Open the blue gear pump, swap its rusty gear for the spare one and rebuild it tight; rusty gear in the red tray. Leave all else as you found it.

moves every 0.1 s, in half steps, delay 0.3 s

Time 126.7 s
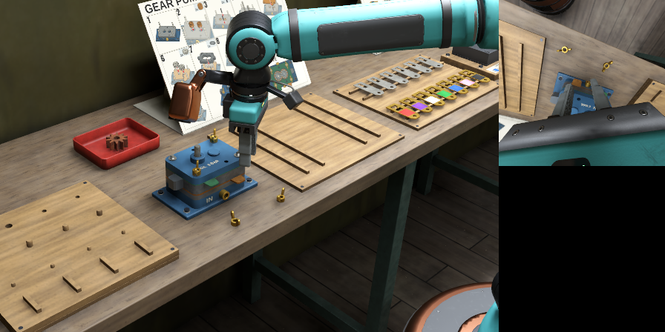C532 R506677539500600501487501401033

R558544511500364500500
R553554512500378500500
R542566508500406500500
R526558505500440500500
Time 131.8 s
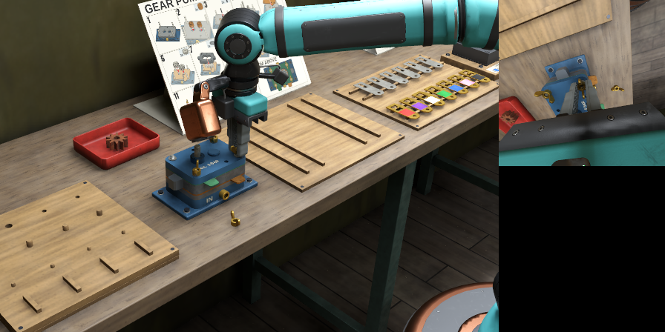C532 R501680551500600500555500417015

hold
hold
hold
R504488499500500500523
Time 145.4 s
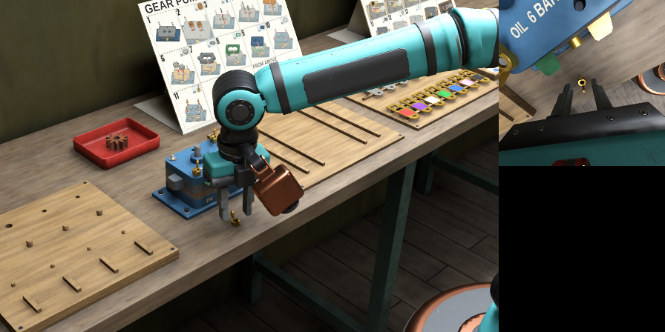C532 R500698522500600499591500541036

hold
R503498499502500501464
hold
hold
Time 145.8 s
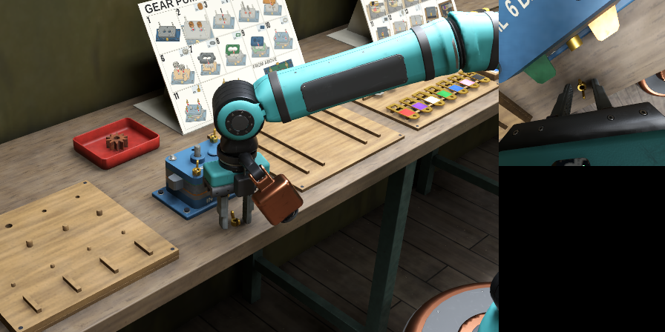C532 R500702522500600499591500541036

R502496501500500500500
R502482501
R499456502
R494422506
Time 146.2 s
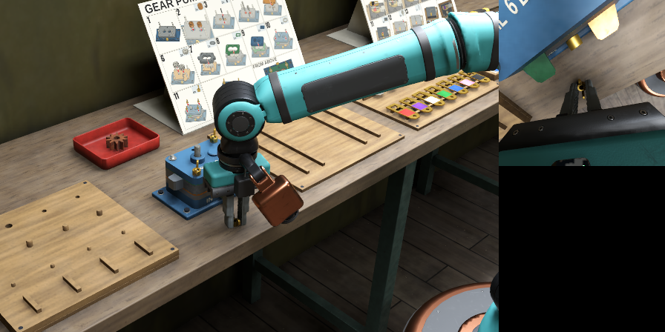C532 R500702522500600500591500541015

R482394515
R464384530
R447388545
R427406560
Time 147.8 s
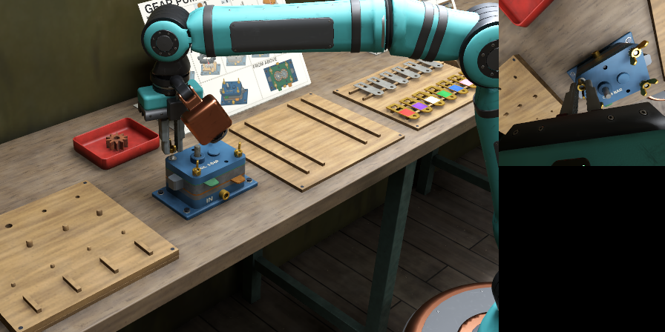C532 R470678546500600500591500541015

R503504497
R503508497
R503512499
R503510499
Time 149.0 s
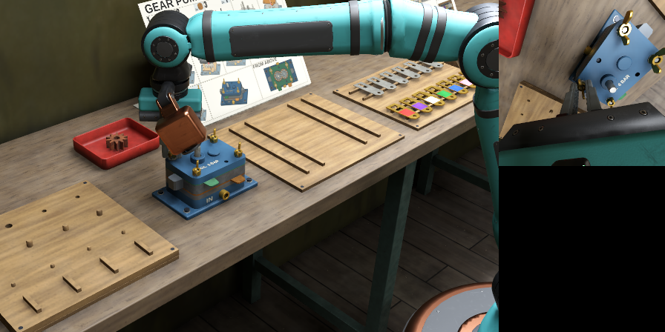C532 R470681546500600500600500491015

R503498499500634500500
R503494499500594500500
R503490499500550500500
hold
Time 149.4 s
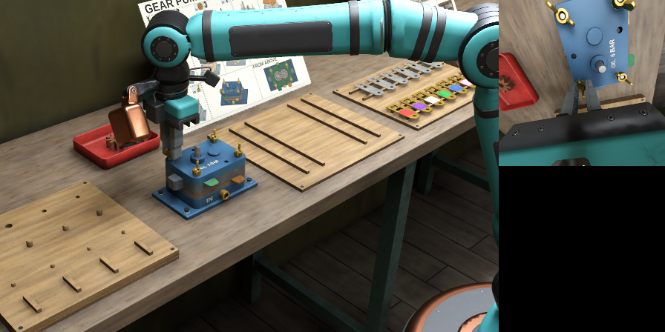C532 R469681546500600500560500420015

hold
hold
hold
R504486499500500500523
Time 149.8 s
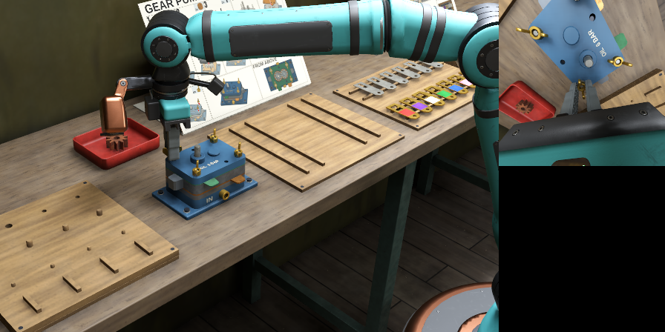C532 R469681546500600500532500405015

R502482501
R501480504
R494490511
R475498511
R461498510
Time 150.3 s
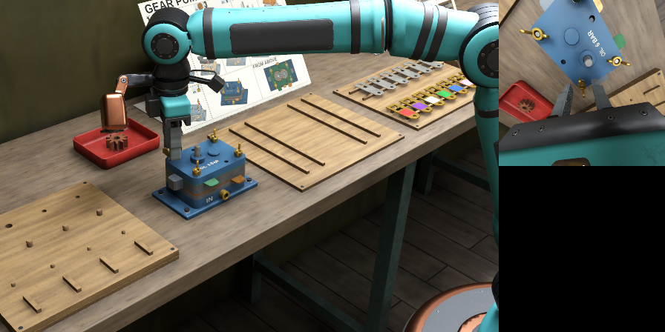C532 R470679547500600500532500405038

R460500518
R473498531
R503498541
R528496541
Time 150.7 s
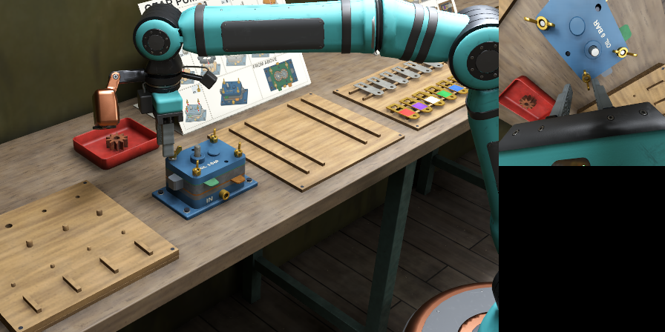C532 R465679548500600500532500405038

R552496526
R561496508
R549498485
R530498466
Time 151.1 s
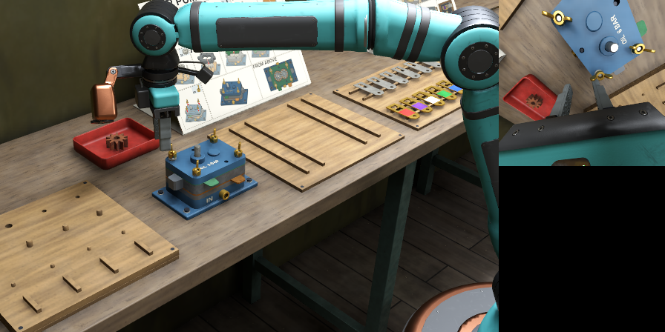C532 R465679555500600500532499405038

R500498456
R477498456
R455498470
R445498488
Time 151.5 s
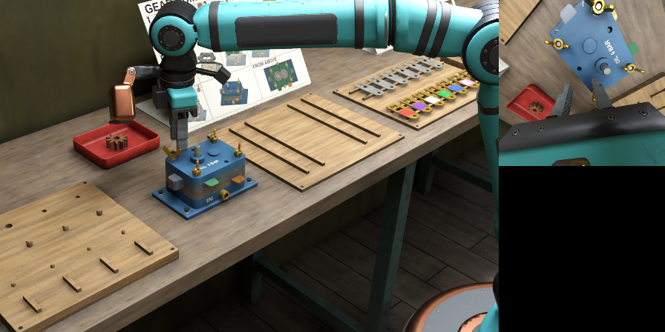C532 R472679553500600500532500405037

R454498512
R473498531
R505498542
R530496542
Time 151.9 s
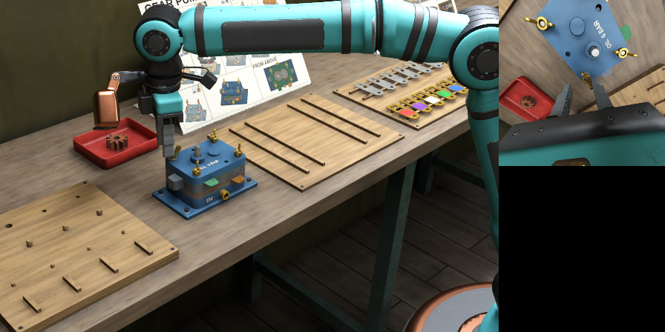C532 R465679548501600500532500405038

R550496527
R558496509
R549498485
R533498465
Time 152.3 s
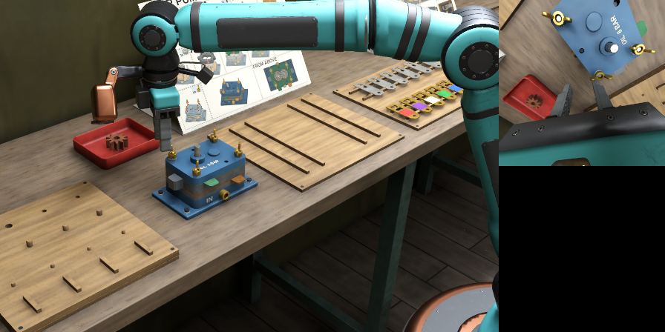C532 R465679555500600500532500405038

R500498456
R475498456
R453498471
R447500488
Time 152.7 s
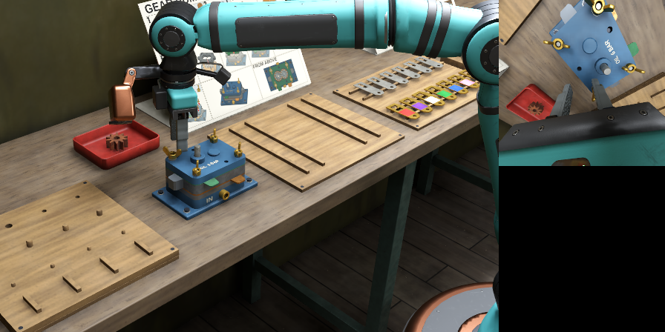C532 R472679553500600500532500405037

R456500512
R475498532
R505496542
R530496542
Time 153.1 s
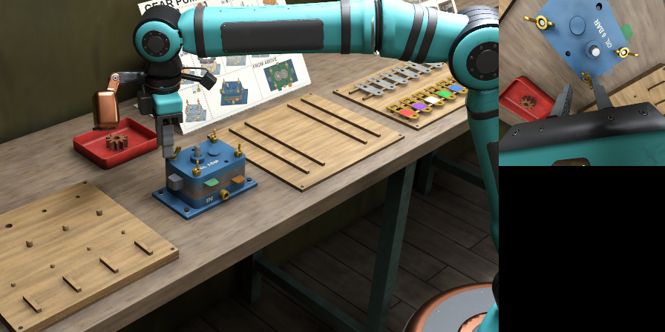C532 R465679549501600500532500405038

R550496525
R559496507
R550498483
R530498466
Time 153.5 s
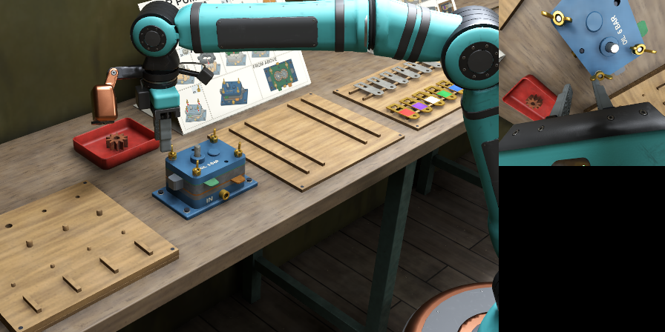C532 R465679555500600500532500405038

R500498458
R472498457
R453498471
R445498488
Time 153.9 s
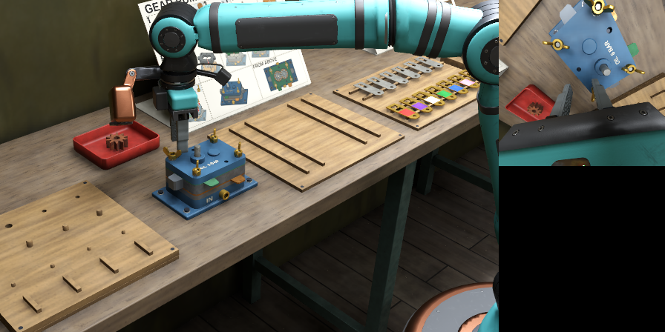C532 R472679552500600500532500405038

R455498514
R476498532
R507498542
R531496540
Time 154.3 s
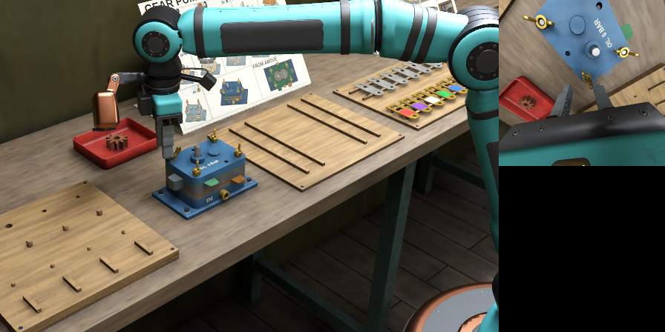C532 R465679548501600500532500405038

R550496525
R558494509
R547482499
R525470489
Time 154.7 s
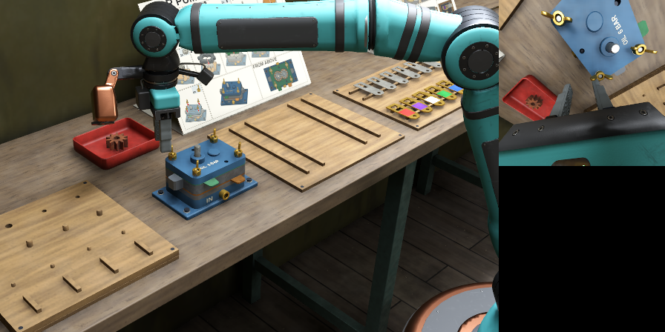C532 R466680555500600500532500405038

R500474462
R484482434
R485490438
hold
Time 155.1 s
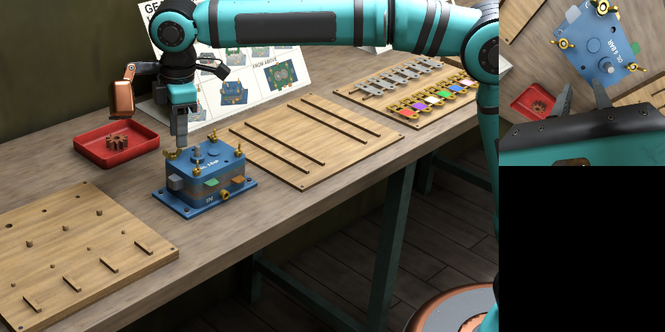C532 R472676554500600500532500405038

hold
hold
hold
hold
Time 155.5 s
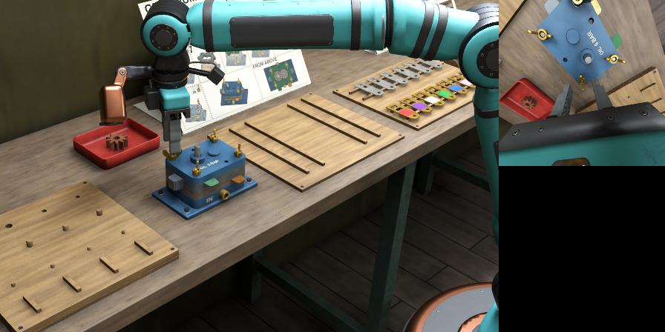C532 R469675547500600500532500405038

R503498497
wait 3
R501510498500500500496
R501522498
R501532498
R503530499
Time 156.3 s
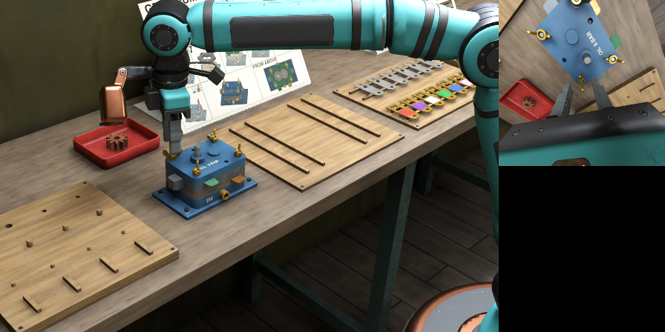C532 R470676546500600500532500405038

R503520499
hold
R503502499
hold
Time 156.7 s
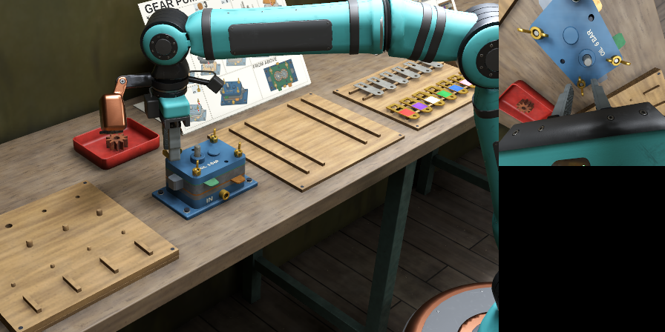C532 R469681546501600500532500405034

R503496499500500500466
R503496499
hold
hold
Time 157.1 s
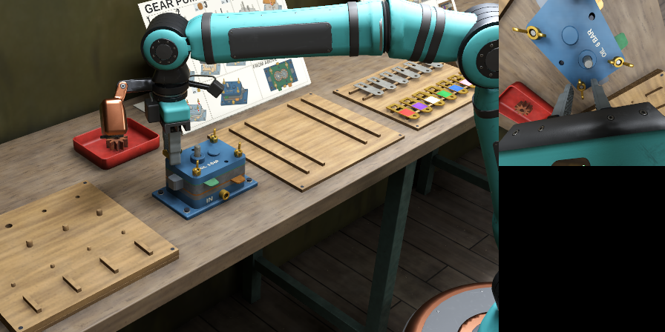C532 R469682546500600500532500405034

R503496497500522500500
R503496497502560501500
R503496497502594501500
R503496497502612501500
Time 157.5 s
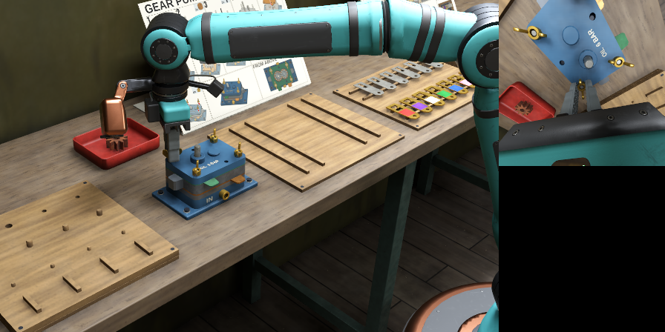C532 R469682546501600500532500405015

R503496497500620500500
R503496497500622500500
R503496497500622500500
R503496497500622500500
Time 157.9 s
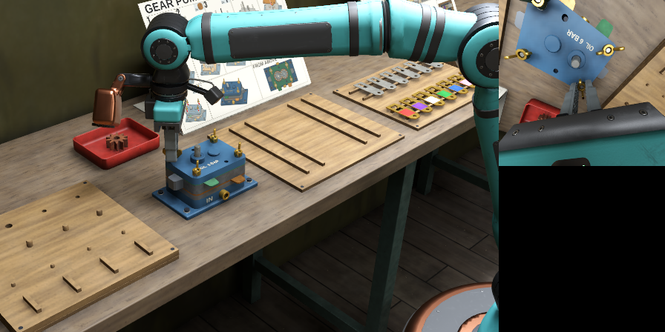C532 R469682546500600500489500401015

R503496497500622500500
R503496497500622500500
R501496496500622500500
R501496496500622500500
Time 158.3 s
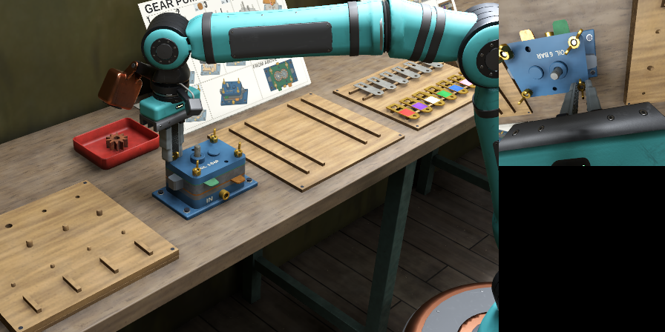C532 R469682547500600500426500432015

R501496496500614500500
R501496498500598500500
R503496499501584498500
R503496499501576498500
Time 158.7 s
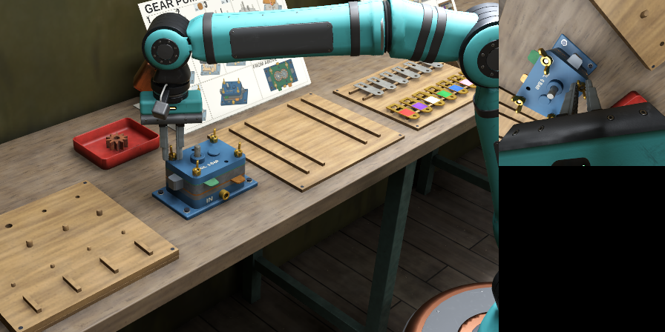C532 R470682546500600500400500497015

R503496499501562498500
hold
hold
R503496499500508500500
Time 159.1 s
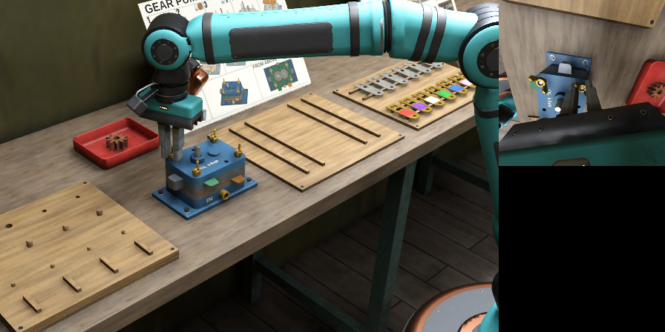C532 R469682546500600500412500547015

hold
hold
R503496499501504498521
hold
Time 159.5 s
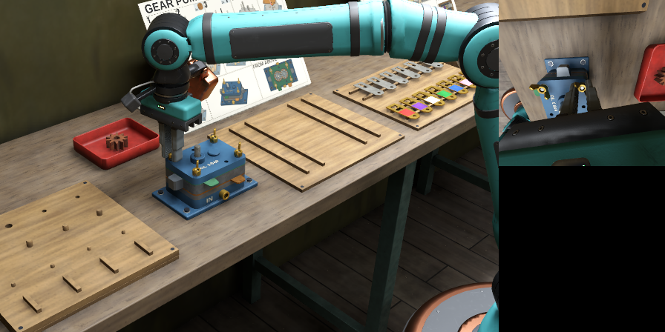C532 R469682546500600500420500560015

hold
hold
R503494499
R503468499
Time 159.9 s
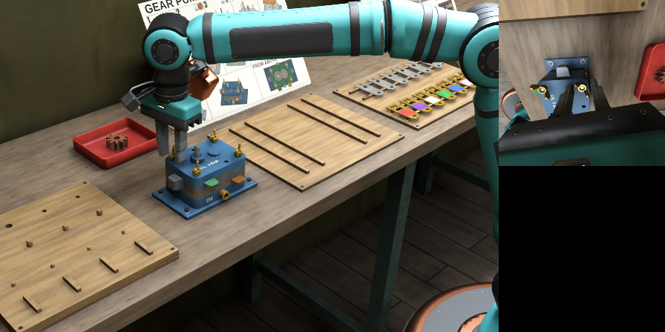C532 R469682546500600500420500561036

R509438499
R537410498
R567396495500500500540
R597394493500500500540
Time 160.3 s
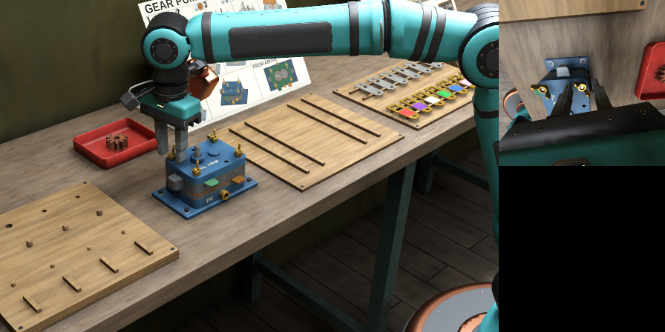C532 R469681546500600500421500561036

R611400491500500500540
R604416491500500500540
R589434492500500500528
R556458496
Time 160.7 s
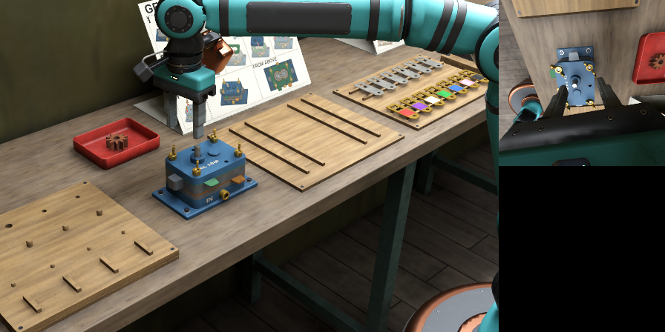C532 R478665546500600500421500561066

hold
hold
hold
hold
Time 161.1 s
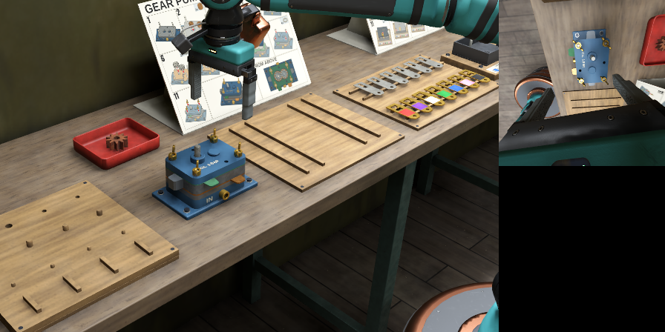C532 R494653545500600500421500561110

hold
hold
hold
hold
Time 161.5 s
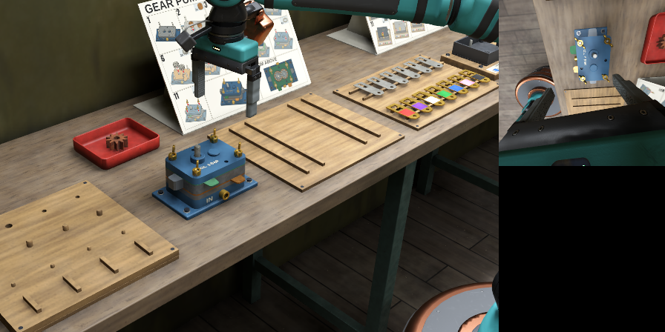C532 R494652545500600500421500561110

hold
hold
hold
hold
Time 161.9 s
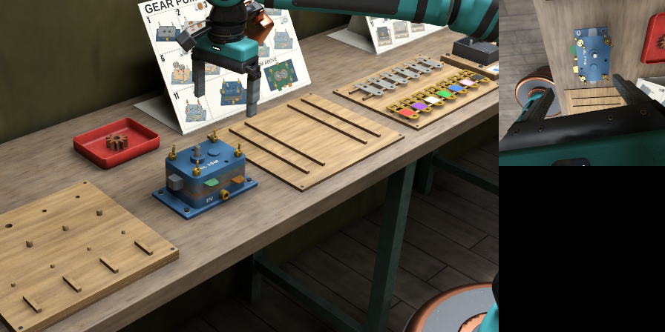C532 R494652545500600500421500561110

hold
hold
hold
hold
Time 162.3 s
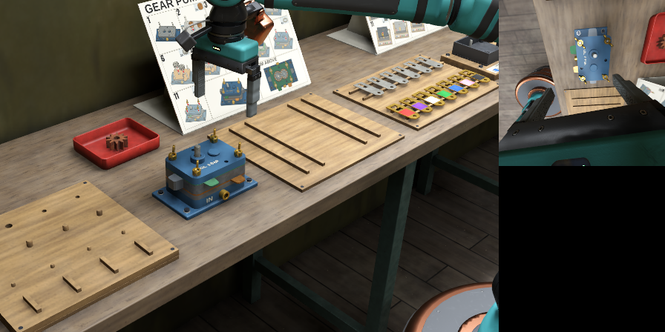C532 R494652545500600500421500561110

done
